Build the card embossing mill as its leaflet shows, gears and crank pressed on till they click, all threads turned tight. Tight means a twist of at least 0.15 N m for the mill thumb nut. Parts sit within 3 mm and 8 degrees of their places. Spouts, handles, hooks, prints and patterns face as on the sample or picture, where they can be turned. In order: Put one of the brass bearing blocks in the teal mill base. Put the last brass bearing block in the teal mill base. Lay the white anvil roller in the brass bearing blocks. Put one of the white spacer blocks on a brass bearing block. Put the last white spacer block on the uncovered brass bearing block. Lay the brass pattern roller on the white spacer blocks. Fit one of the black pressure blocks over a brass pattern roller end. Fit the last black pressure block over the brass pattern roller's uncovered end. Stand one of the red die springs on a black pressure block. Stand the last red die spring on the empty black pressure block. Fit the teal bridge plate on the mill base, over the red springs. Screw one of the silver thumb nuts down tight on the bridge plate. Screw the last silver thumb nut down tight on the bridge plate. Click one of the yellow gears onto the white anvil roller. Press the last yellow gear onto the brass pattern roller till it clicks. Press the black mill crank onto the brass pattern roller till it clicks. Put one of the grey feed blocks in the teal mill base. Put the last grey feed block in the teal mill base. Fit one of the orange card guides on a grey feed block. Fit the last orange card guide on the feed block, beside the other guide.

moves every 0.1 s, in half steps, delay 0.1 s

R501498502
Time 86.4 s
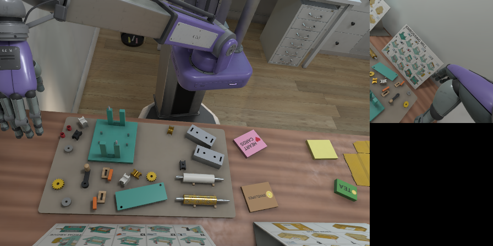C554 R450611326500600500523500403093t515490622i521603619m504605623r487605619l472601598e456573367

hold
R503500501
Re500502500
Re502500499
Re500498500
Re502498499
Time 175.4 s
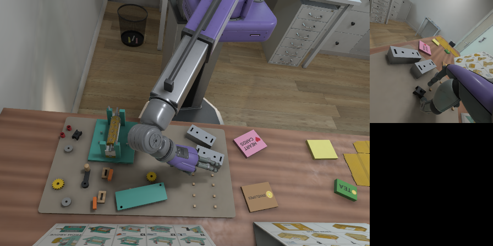C554 R537683333510599501599490508072t520524622i521572623m504650597r482641593l483529564e513630349

R501522502
R501512502
hold
Rt500502499
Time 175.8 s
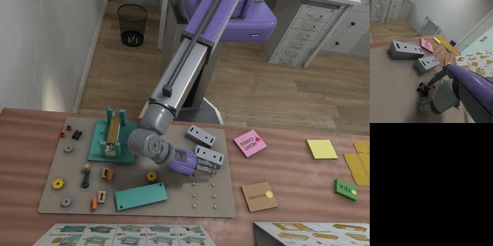C554 R537687333510599501599490508071t520525621i521572623m504650597r482641593l483529564e514633349

hold
Rt500492501i500494500
Rt500508500i500487498
Rt500520498i500484497
Rt501537490i499482495
Rt501527492i499485496
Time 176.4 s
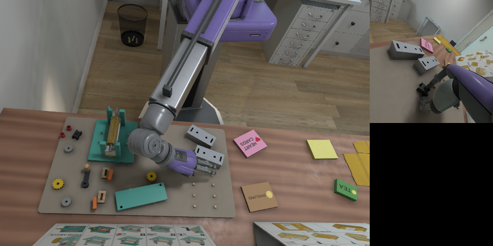C554 R537687333510599501599490508058t520532622i521561622m504650597r482641593l483529564e514633349

Rt501525491i499484495
Rt502521492
Rt504520493
Rt506519492
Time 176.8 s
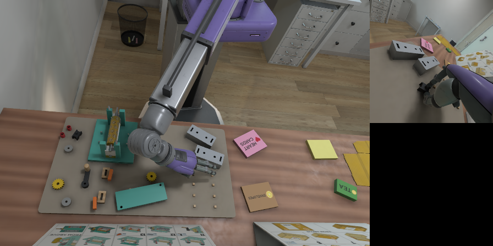C554 R537687333510599501599490508054t517539622i522565623m504650597r482641593l483529564e514633349

Rt508519492
Rt509519492
hold
hold
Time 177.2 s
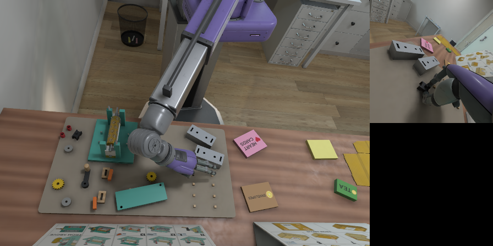C554 R537687333510599501599490508054t522539622i522566623m504650597r482641593l483529564e514633349

R490484507500508500500
R478468515500518500500
R455460531503534501500
R436460542504550500500
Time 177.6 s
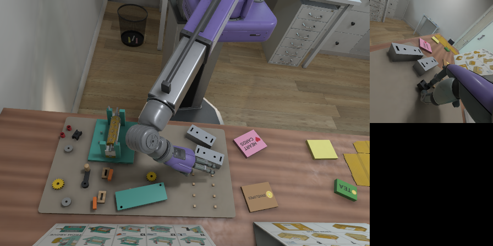C554 R534683335510599500599490499054t527539622i522566623m504650597r482641593l483529564e510629356

R422462551504560500500
R420462551504562500500
R417460553504564500500
R419460552504564498500
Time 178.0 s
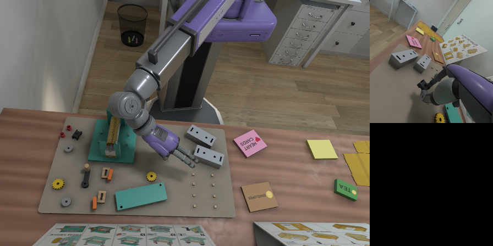C554 R520676344511599499592490463054t527539622i522566623m504650597r482641593l483529564e501623371

R417462553504564498500
R419462552505564497500
R420460551505562497500
R420460551504562498500
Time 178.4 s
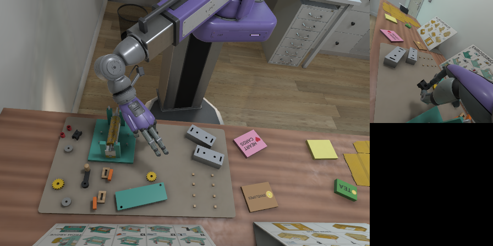C554 R501667356512599497561490422054t527539622i522566623m504650597r482641593l483529564e491615397

R419462552504564498500
R419462552504564498500
R421464549504560498500
R430468544502554499500
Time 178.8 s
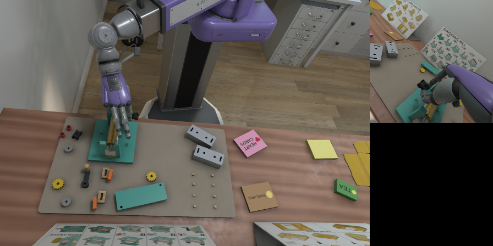C554 R486660365513599494525491404054t527539622i522566623m504650597r482641593l483529564e488610410

R448486531502540499500
R471504518502524499500
R487510506
hold
